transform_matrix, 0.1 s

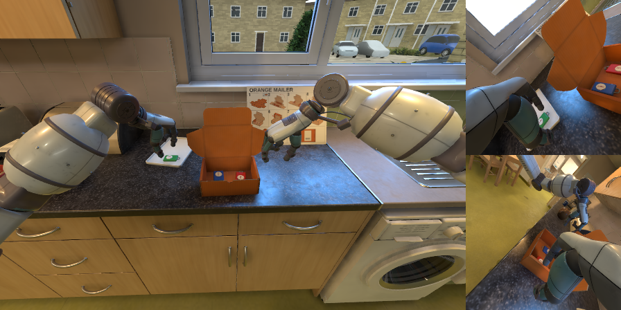R 734 -152 139, 18 1 -98, -8 100 0, 31, tips 21 22 153, 22 94 155, 8 54 93. L 809 250 132, 12 7 -99, -92 38 -8, 31, tips 21 -23 153, 22 -94 155, 9 -55 93. Base. Head 0 34. Camera 228 0 490, 83 0 -56, 0 -100 0
right matrix: -0.981 -0.077 0.179 0.734 -0.076 0.997 0.012 -0.152 -0.179 -0.002 -0.984 0.139; gripper: 0.031; thumb: 0.021 0.022 0.153; index: 0.022 0.094 0.155; middle: 0.008 0.054 0.093
left matrix: -0.368 -0.922 0.118 0.809 -0.924 0.377 0.067 0.250 -0.106 -0.085 -0.991 0.132; gripper: 0.031; thumb: 0.021 -0.023 0.153; index: 0.022 -0.094 0.155; middle: 0.009 -0.055 0.093
base: 0.000 0.000 0.000
head: -0.001 0.593

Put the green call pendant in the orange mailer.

right matrix: -0.981 -0.077 0.179 0.734 -0.076 0.997 0.013 -0.151 -0.179 -0.001 -0.984 0.139; middle: 0.008 0.054 0.094
left matrix: -0.162 -0.985 0.056 0.864 -0.986 0.164 0.025 0.273 -0.034 -0.051 -0.998 0.124; thumb: 0.021 -0.022 0.153; index: 0.021 -0.093 0.155
head: -0.003 0.593
